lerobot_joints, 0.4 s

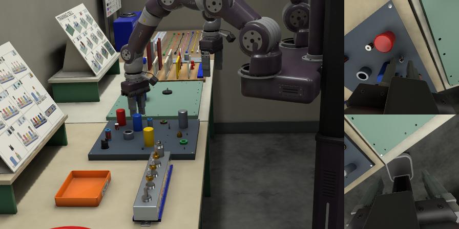R joints -20 12 28 115 0 26 21, 351 -81 155, 0 0 -100, 0 -100 0, 94. L joints -1 50 22 72 0 36 -15, 531 181 48, 0 0 -100, -28 -96 0, 28. Torso joints 801. Base. Camera -443 1526 648, 49 -80 -35, -86 -50 -6
{"right_j1.pos": -20.4, "right_j2.pos": 12.0, "right_j3.pos": 27.5, "right_j4.pos": 114.8, "right_j5.pos": -0.1, "right_j6.pos": 25.7, "right_j7.pos": 20.5, "right_grip.pos": 100, "left_j1.pos": -0.9, "left_j2.pos": 49.6, "left_j3.pos": 22.4, "left_j4.pos": 72.0, "left_j5.pos": 0.3, "left_j6.pos": 36.0, "left_j7.pos": -15.4, "left_grip.pos": 30, "t1.pos": 801.1, "forward.pos": 0.0, "left.pos": 0.0, "turn_left.pos": 0.0}

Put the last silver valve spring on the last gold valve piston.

{"right_j1.pos": -20.4, "right_j2.pos": 12.0, "right_j3.pos": 27.5, "right_j4.pos": 114.8, "right_j5.pos": -0.1, "right_j6.pos": 25.7, "right_j7.pos": 20.5, "right_grip.pos": 100, "left_j1.pos": -0.9, "left_j2.pos": 50.8, "left_j3.pos": 22.7, "left_j4.pos": 71.5, "left_j5.pos": 0.4, "left_j6.pos": 35.0, "left_j7.pos": -15.4, "left_grip.pos": 30, "t1.pos": 801.1, "forward.pos": 0.1, "left.pos": 0.0, "turn_left.pos": 0.0}
